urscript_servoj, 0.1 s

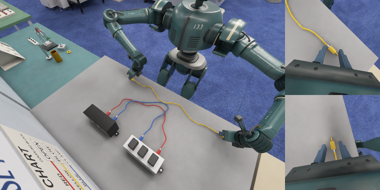R joints 100 34 -121 118 -98 88 -5, 366 -216 45, -1 -42 -91, -100 3 0, 40. L joints 78 72 -91 79 -76 96 38, 379 453 49, -35 -23 -91, -53 85 -1, 40. Torso joints 409. Base. Camera 805 258 735, -42 -37 -83, -63 78 -3
servoj([1.7408, 0.5997, -2.1187, 2.0556, -1.7024, 1.5438, -0.0945]) # right
rq_move(162) # right
servoj([1.3540, 1.2588, -1.5958, 1.3863, -1.3193, 1.6676, 0.6651]) # left
rq_move(162) # left
set_torso([0.409])
set_base([0.000, 0.000, 0.0000])

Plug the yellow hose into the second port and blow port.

servoj([1.7351, 0.5950, -2.1202, 2.0517, -1.7062, 1.5407, -0.0919]) # right
servoj([1.3786, 1.2383, -1.6295, 1.4007, -1.3595, 1.6896, 0.5486]) # left
set_torso([0.410])
